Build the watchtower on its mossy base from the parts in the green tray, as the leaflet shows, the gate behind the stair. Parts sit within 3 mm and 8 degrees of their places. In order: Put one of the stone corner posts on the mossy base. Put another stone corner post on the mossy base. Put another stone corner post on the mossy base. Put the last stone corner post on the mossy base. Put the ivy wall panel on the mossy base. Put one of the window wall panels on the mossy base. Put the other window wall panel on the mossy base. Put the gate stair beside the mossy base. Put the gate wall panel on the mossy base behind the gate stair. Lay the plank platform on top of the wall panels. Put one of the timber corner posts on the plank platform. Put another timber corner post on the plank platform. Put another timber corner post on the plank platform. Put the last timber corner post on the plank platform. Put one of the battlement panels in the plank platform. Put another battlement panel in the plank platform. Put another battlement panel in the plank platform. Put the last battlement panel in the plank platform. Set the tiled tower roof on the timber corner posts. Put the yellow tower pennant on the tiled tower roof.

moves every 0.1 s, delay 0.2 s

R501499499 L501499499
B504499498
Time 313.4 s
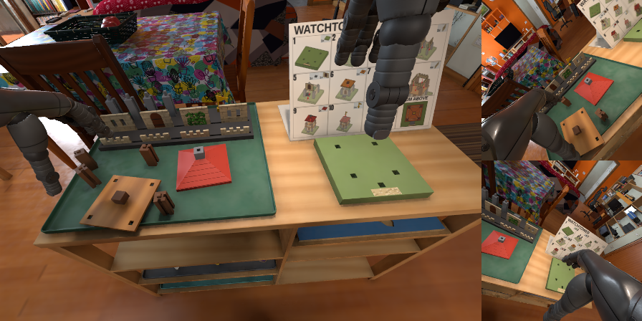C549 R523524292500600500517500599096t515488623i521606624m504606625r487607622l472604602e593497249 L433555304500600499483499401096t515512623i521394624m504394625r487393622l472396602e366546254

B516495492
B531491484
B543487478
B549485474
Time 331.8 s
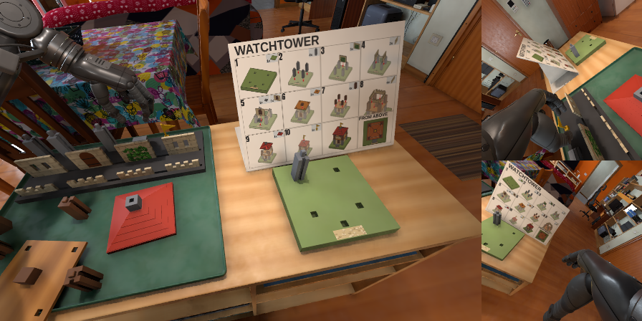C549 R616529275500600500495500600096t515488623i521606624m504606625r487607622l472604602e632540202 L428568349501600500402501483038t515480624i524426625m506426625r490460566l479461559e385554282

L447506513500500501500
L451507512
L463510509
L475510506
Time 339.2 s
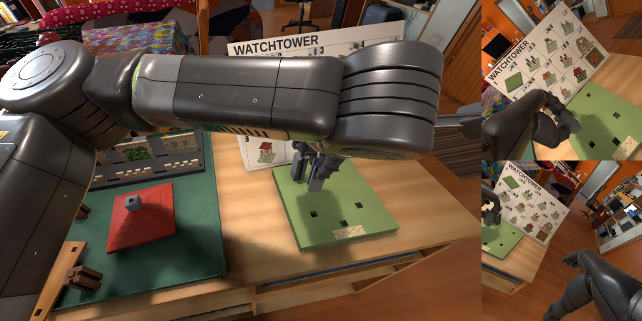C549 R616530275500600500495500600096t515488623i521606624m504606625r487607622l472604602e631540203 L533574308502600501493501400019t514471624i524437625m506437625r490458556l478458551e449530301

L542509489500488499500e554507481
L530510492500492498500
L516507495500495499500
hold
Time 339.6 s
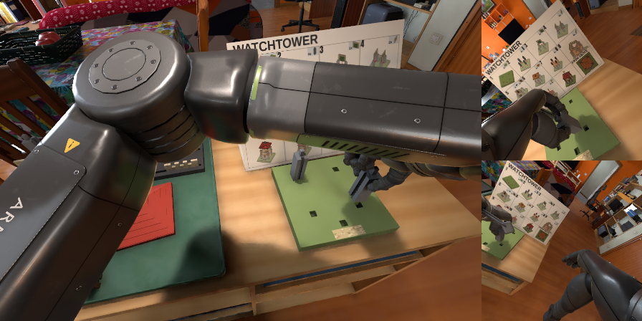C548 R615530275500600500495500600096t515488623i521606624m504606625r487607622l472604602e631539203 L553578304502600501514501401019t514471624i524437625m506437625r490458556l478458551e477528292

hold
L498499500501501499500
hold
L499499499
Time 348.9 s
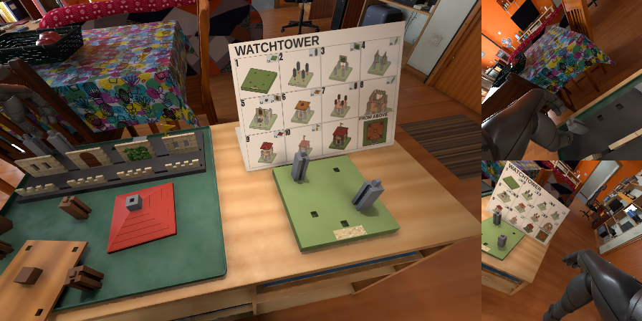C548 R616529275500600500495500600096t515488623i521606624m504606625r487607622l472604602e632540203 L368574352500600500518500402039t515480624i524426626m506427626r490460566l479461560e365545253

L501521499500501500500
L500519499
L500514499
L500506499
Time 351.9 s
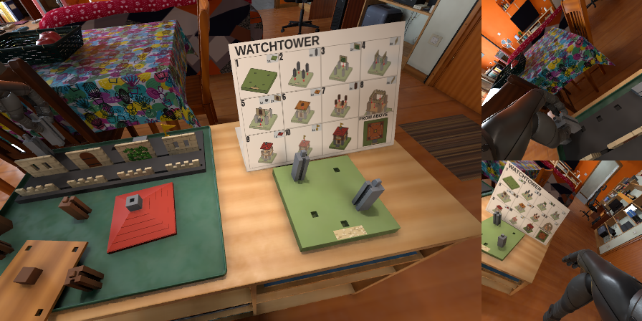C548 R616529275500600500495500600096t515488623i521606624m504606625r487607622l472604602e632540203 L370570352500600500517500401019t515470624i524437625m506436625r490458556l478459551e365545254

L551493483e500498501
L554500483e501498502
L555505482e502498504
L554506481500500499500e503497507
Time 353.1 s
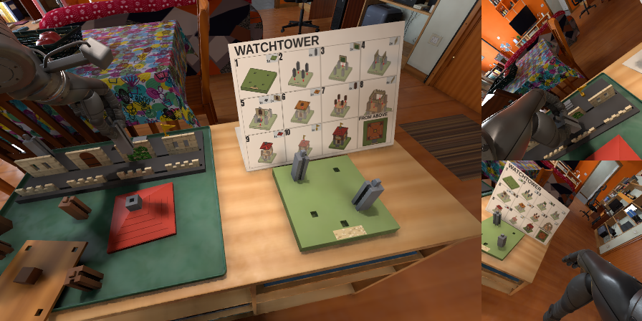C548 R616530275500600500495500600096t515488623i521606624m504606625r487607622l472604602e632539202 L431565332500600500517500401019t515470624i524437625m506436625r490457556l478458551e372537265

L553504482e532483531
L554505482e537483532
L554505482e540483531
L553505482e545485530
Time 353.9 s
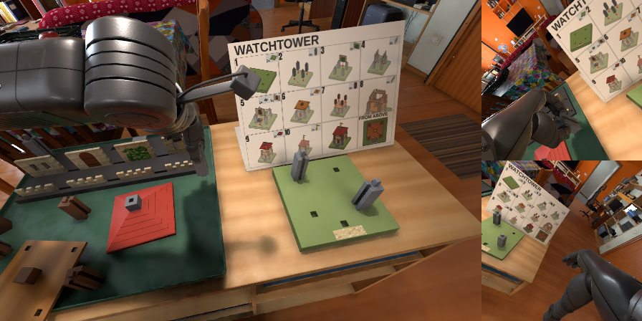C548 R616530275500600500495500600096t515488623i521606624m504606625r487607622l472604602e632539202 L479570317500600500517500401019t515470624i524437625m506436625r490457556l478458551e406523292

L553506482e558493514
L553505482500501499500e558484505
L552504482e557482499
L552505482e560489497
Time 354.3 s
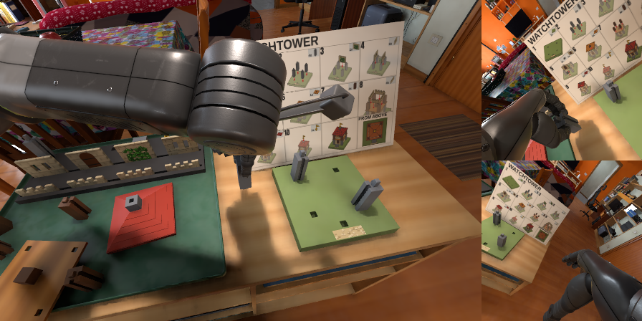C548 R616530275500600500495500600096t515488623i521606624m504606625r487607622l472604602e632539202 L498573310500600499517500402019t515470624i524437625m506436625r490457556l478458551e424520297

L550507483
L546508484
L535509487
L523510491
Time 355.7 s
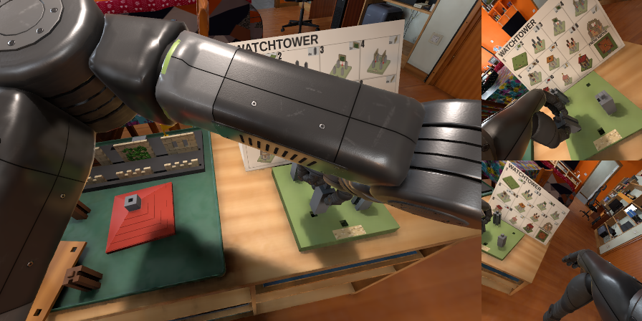C549 R615529275500600500495500600096t515488623i521606624m504606625r487607622l472604602e631539202 L531579300500600500517500401019t515470624i524437625m506436625r490457556l478458551e459518295

L498499499
hold
hold
Lt501483495m500508497r500502501
hold
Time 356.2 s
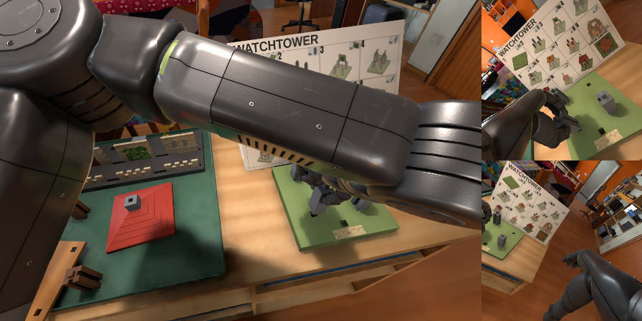C549 R615529275500600500495500600096t515488623i521606624m504606625r487607622l472604602e631539202 L530579300500600500516500401019t515470624i524437625m506436625r490457556l478458551e459518295

hold
Lr500502501
hold
Lr500502501
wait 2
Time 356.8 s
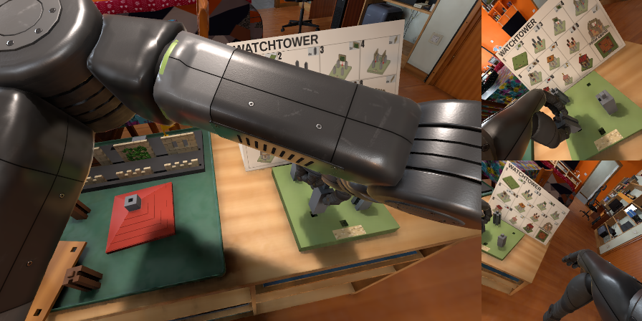C549 R615529275500600500495500600096t515488623i521606624m504606625r487607622l472604602e631539202 L530579300500600500517500401019t515470624i524437625m506436625r490461558l478458551e459518295

hold
L499499499500499501500
L499500499
L499502498499499501500
L499504498
L499505499
L499505499
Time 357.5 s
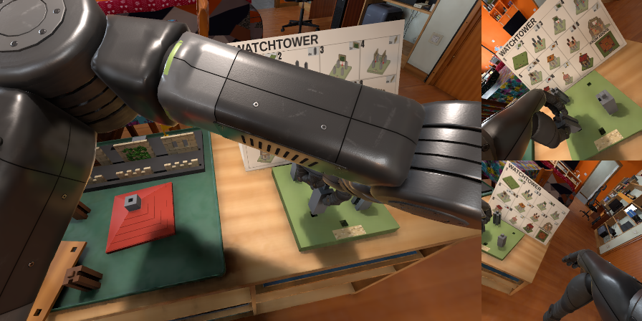C549 R615529275500600500495500600096t515488623i521606624m504606625r487607622l472604602e631539202 L530580299499600499518499402019t515470624i524437625m506436625r490461558l478458551e460519295

L499505499
L499504499
L499504499
L499505499
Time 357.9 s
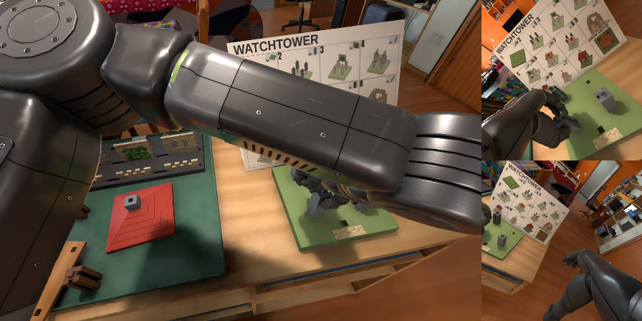C549 R615529275500600500495500600096t515488623i521606624m504606625r487607622l472604602e631539202 L530582299499600499518499402019t515470624i524437625m506436625r490461558l478458551e460520296

L499505499
Le501506502
L499499499
hold
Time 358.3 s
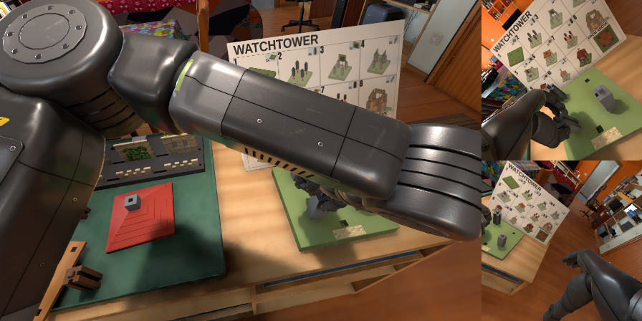C549 R615529275500600500495500600096t515488623i521606624m504606625r487607622l472604602e631539202 L530585299499600499518499402019t514470624i524437625m506436625r490461558l478458551e460521296

hold
hold
hold
hold
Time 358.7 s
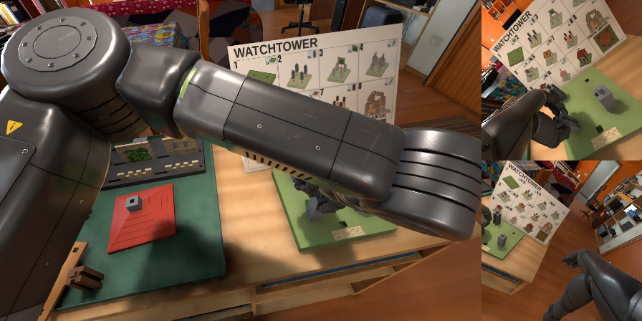C548 R616530276500600500495500600096t515488623i521606624m504606625r487607622l472604602e631539202 L530585300499600499518499402019t514470624i524437625m506436625r490462558l478458551e461523297

L499498500t501485496i499507498r500501501
Lt501493498i500503499m500503499
L499497500t500501500i500499500m500499500r500499500
L499497499r500499499
L499497499t500501500i500498500m500498500
L499495499t500502500i500498500m500498500
L498485500t500504500i500496500m500496500e498490497
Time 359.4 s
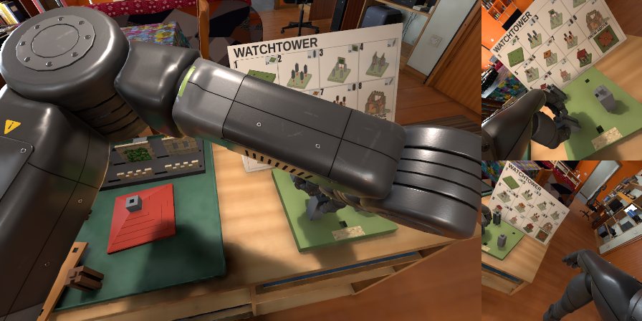C548 R616530275500600500495500600096t515488623i521606624m504606625r487607622l472604602e631539202 L530585300499600499518499402022t514472624i524435625m506435625r490461558l478458551e460523297

L495472501500499500500t500508500i500493500m500492500r500500502l500502504
L486461503500496500500t501506500r500499505l500501503e488473490
L475457505500494500500i500495500l501502506e478466487
L461466509501491500500r500500503l501501503e468472490
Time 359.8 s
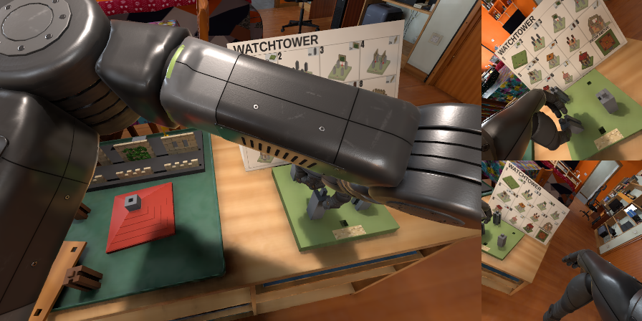C549 R615529275500600500495500600096t515488623i521606624m504606625r487607622l472604602e631539202 L530578299499600499518499402030t514476624i524431625m506431625r490461558l478459551e459518295

L451479513500488500500r500499504l500500502e461477491
L446491515500486500500l500500502e458486494
L444497515500486500500r500499503e458494496
L444502514500486501500e458501498
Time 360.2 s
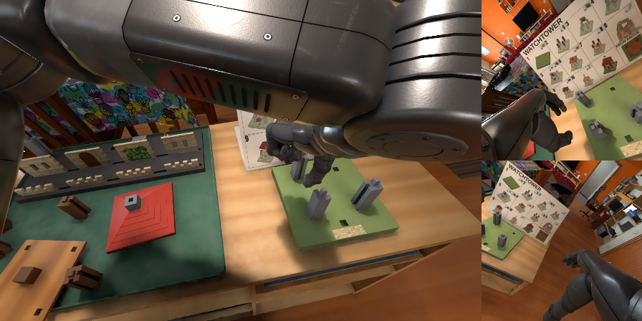C549 R615529275500600500495500600096t515488623i521606624m504606625r487607622l472604602e631539202 L516565303499600499530499405039t515480624i524426625m506426625r490461563l479461556e446507291

L445501515500486501500l500500502e458503497
L445501515500486501500e458506496
L444501515500486500500e458507493
L444502515500486500500
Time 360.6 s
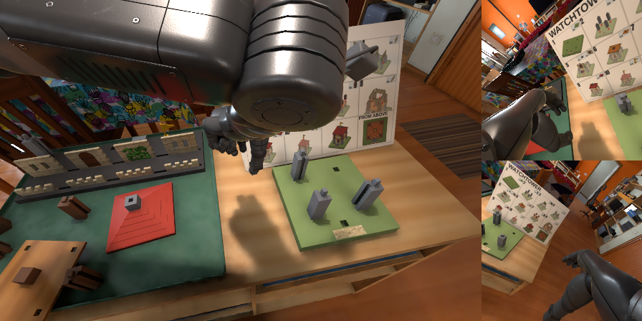C549 R616529275500600500495500600096t515488623i521606624m504606625r487607622l472604602e631539202 L491566311499600499550499414039t515480624i524426625m506426625r490460566l478461559e423506289

L444501515501486501500
L444501514501486501500
L445501514500486500500
L444502515500486500500e464513485
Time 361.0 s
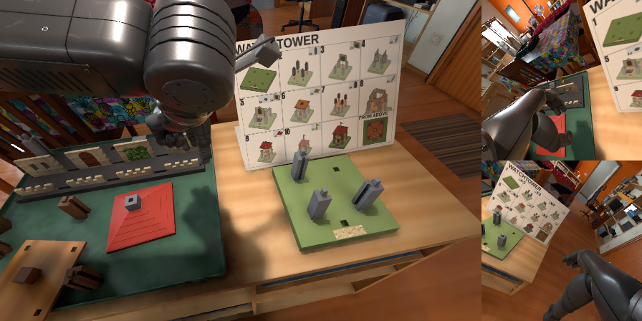C549 R616529275500600500495500600096t515488623i521606624m504606625r487607622l472604602e632539202 L471566316500600499565499424039t515480624i524426625m506426625r490460566l478460559e410509286

L444501515500486501500e467512484
L444501514500486501500e469512483
L444501514501486501500e472514484
L444502515501486501500e475514484
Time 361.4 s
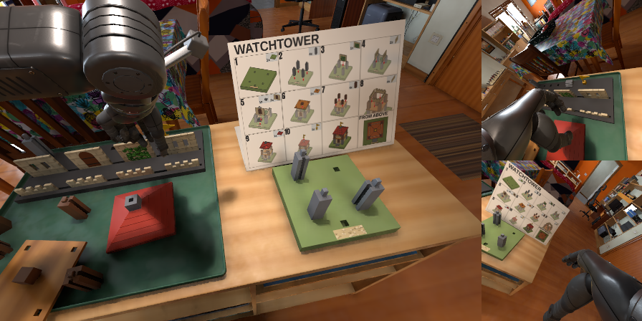C549 R616529275500600500495500600096t515488623i521606624m504606625r487607622l472604602e632539202 L446567323500600499580500440039t515480624i524426625m506426625r490460566l478460559e392516278

L444502515500486500500e478514485
L445502515500486500500e481513486
L445500515501486500500
L445501514501486501500
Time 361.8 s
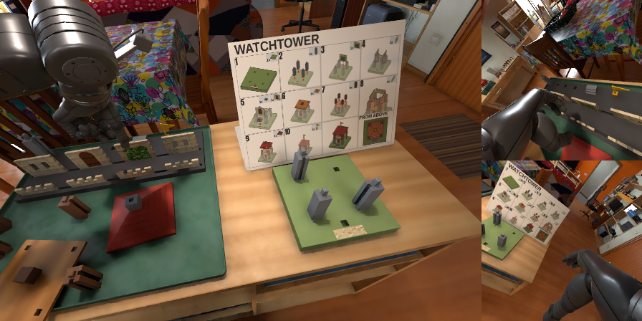C549 R616529275500600500495500600096t515488623i521606624m504606625r487607622l472604602e632539202 L426568329500600499589500455039t515480624i524426625m506426625r490460566l478460559e384520273

L445501514501486501500
L445502515500486501500
L445502515500486501500
L445501514501486500500
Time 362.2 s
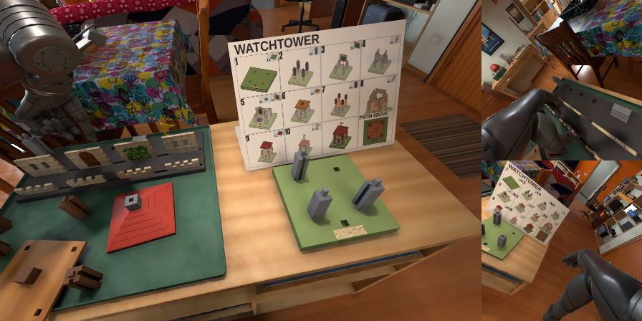C549 R616529275500600500495500600096t515488623i521606624m504606625r487607622l472604602e632539202 L404569335500600499596500473039t515480624i524426625m506426625r490460566l478460559e378526268

L445501514501486500500
L445501515501486501500e503500504
L446502515501487501500
L448502515501487501500
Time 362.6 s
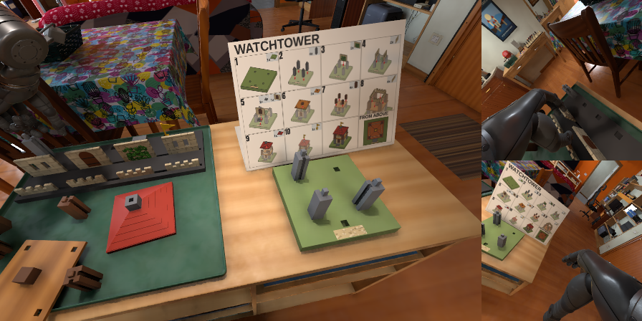C549 R616529275500600500495500600096t515488623i521606624m504606625r487607622l472604602e632539202 L381570341501600499600499493039t515480624i524426625m506426625r490460566l478460559e376529267

L452504514501488501500
L463506511501490501500
L475508507501494501500
L488505504501497501500
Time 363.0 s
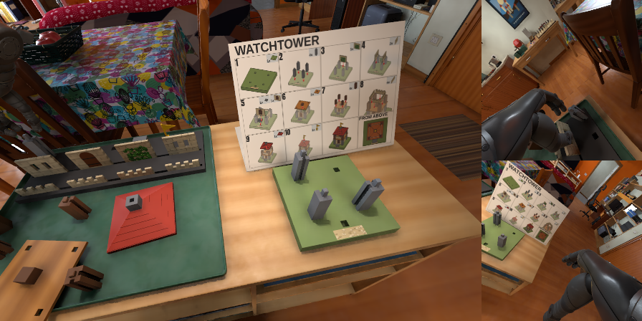C549 R616529275500600500495500600096t515488623i521606624m504606625r487607622l472604602e632539202 L358572348500600499599500514039t515480624i524426625m506426625r490460566l478460559e380531273

hold
L501498500
hold
hold
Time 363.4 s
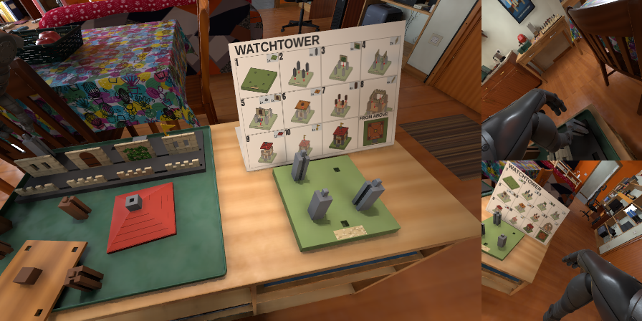C549 R616529275500600500495500600096t515488623i521606624m504606625r487607622l472604602e632539202 L353575350500600499598500518039t515480624i524426625m506426625r490460566l478460559e381531275

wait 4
L501499499
hold
L501499499
hold
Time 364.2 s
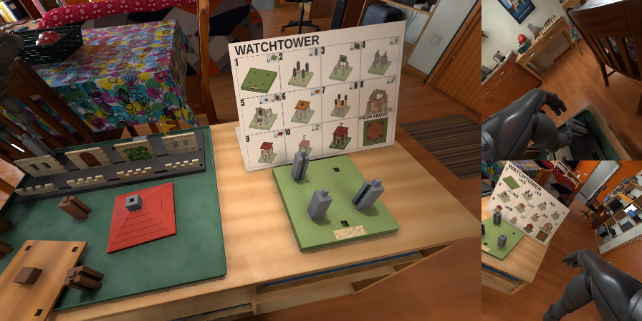C549 R616529275500600500495500600096t515488623i521606624m504606625r487607622l472604602e632539202 L353575350499600500598501518039t515480624i524426625m506426625r490460566l478460559e381532275

hold
L501506498500500499500
L502513498
L502519498e497505499
L501520499e498504499
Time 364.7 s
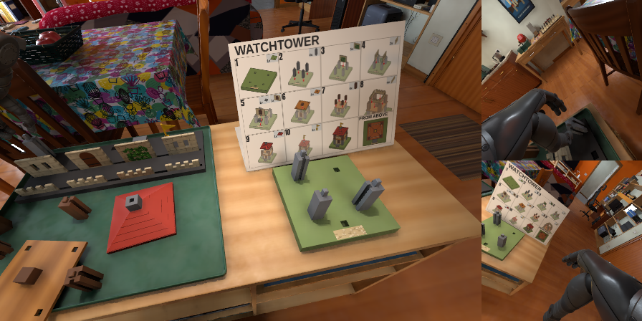C549 R616529275500600500495500600096t515488623i521606624m504606625r487607622l472604602e632539202 L353576350500600499598500518039t515480624i524426625m506426625r490460566l478460559e381532275

L500517498
L500514498
L500507499
hold
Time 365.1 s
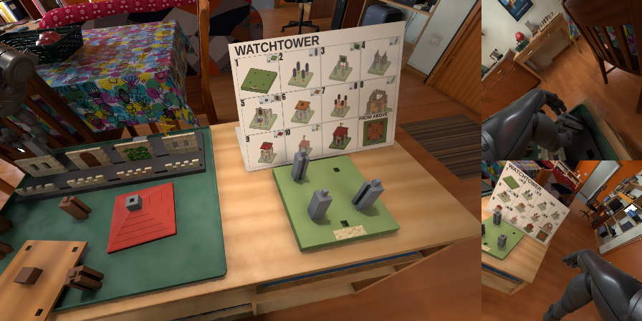C549 R616530275500600500495500600096t515488623i521606624m504606625r487607622l472604602e632539202 L354584349500600499598500518039t515480624i524426625m506426625r490460566l478460559e380534274

hold
hold
Lt500495500i500505500m500506499
Lt500490501i500511501m500512500
Lt500489500i500511500m500512500
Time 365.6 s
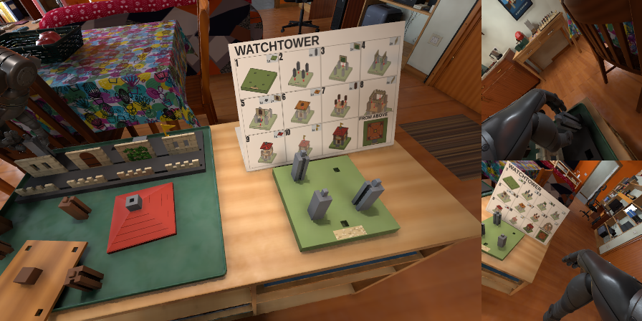C549 R616529275500600500495500600096t515488623i521606624m504606625r487607622l472604602e632539202 L354586349500600499598500518039t515480624i524426625m506426625r490460566l478460559e379535274

Lt500496500i499505500m500503500
Lt500494499i499503499m500503499r500500499l501500499
Lt501487496i499505498m500505497r500500497l501500498
Lt502481494i499508497m500509496l501500497
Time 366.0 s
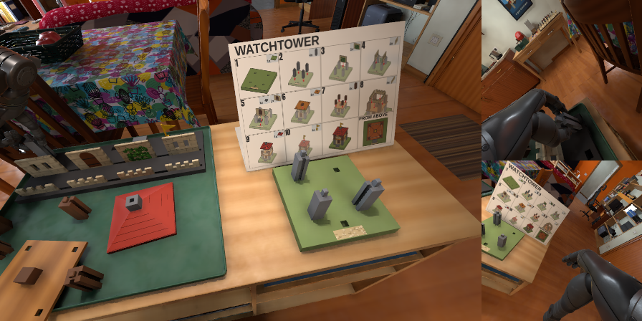C549 R616529275500600500495500600096t515488623i521606624m504606625r487607622l472604602e632539202 L354586349500600499598500518022t515472625i524436626m506435626r490460566l478460559e379535274

Lt502483494r500500497
L500496499t501483495i499509498m499510497r500500497l501500498
L500490499t501484495r500500497l500500498
L500486499r500500497l500500498
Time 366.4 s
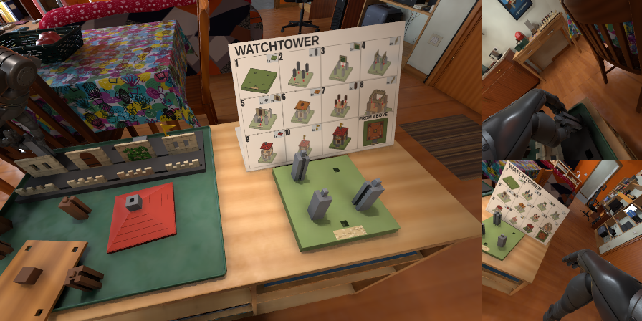C549 R616529275500600500495500600096t515488623i521606624m504606625r487607622l472604602e632539202 L354586349500600499598500518018t515470624i524436625m507436625r490460562l479460556e379535274

L500485499r500500497l500500498
L500488499
Lm500509496r500499498l500499498
hold
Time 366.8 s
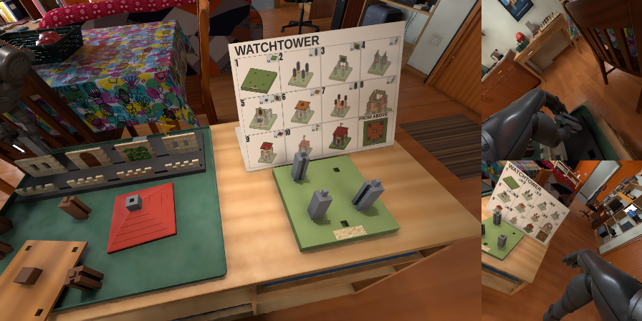C549 R616529275500600500495500600096t515488623i521606624m504606625r487607622l472604602e632539202 L354581349500600499598500518018t515470624i524437625m506436625r490460559l479460554e380534274

hold
L503484499501501500500r499499498l500499498
L507469498501503500500
L518459497500508500500
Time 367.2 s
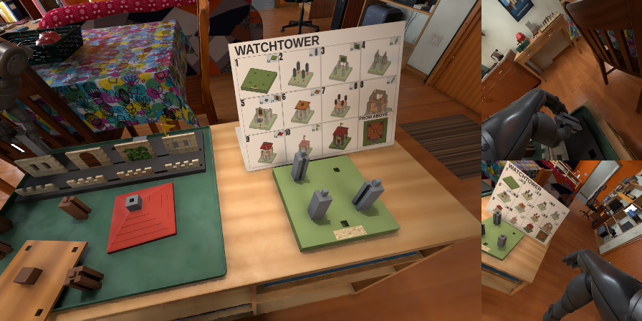C549 R616529275500600500495500600096t515488623i521606624m504606625r487607622l472604602e632539202 L354580349500600499598500518018t515470624i524437625m507436625r490459558l479459552e380533274

L529462495500513500500r500498499e498484490
L538473495500517500500
L542485494500519500500
L543494495500520500500
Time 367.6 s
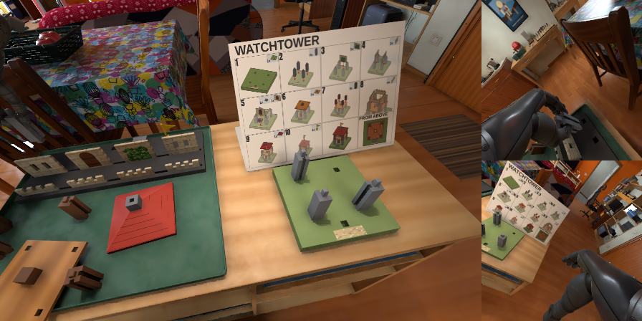C549 R616529275500600500495500600096t515488623i521606624m504606625r487607622l472604602e632539202 L363565348500600500600500504018t515470624i524437625m507436625r490458556l478459551e379528272

L543497495500520499500
L543498494500520499500e497498495
L543497494500520499500e499495496
L543497494500520499500
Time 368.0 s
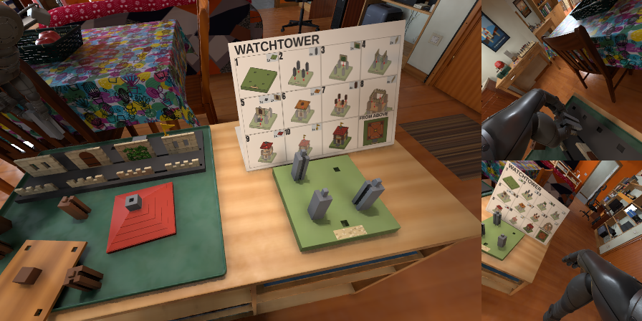C549 R616529275500600500495500600096t515488623i521606624m504606625r487607622l472604602e632539202 L383563346500600500596500472018t515470624i524437625m507436625r490457556l478459551e376527267

L544498494500520499500
L543497495500519500500
L543497495500520500500
L544497495500520500500e505494504
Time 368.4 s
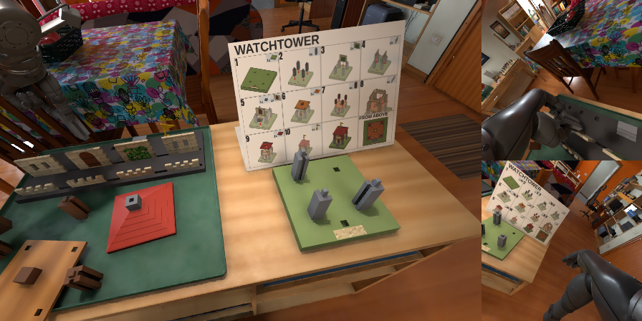C549 R616529275500600500495500600096t515488623i521606624m504606625r487607622l472604602e632539202 L400562344500600501585500447018t515470624i524437625m507436625r490457556l478459551e376526266

L543497495500520499500e506493504
L543497494500519499500e507492505
L543498494500520499500
L544497495500520500500
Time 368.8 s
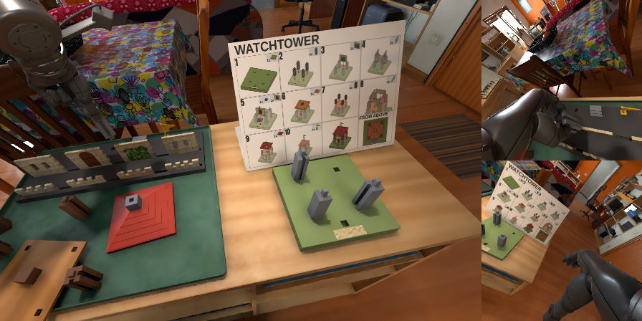C549 R616529275500600500495500600096t515488623i521606624m504606625r487607622l472604602e632539202 L416561342500600500569500428018t515470624i524437625m507437625r490457556l478459551e378524267

L542497495500520500500
L543497494500520500500
L542498494500520499500e511492508
L543497495500519499500
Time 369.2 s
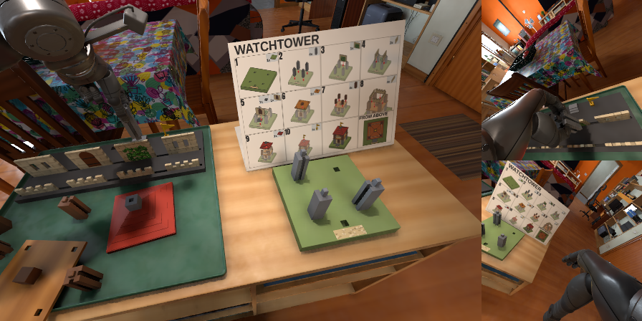C549 R616529275500600500495500600096t515488623i521606624m504606625r487607622l472604602e632539202 L436560340500600500543500410018t515470624i524437625m507437625r490457556l478459551e382522272

L543497495500519499500
L543497494500520500500
L543498494500520500500
L543497495501520499500e517494512
